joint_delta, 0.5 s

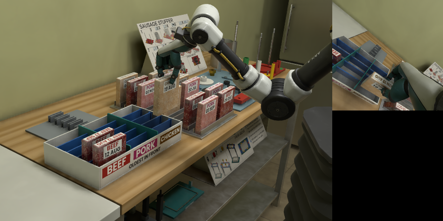R joints 24 22 111 4 -102 29, 494 -377 230, 0 0 -100, 87 -50 0, 8, tips 16 31 124, 16 63 125, 7 45 63, -10 42 56, -22 42 51. Torso joints 448. Base. Camera 408 845 638, 6 -92 -39, -99 -9 6

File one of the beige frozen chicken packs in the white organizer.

R401467423458670522492t501514496i501487496m500500501r500499501l500500500
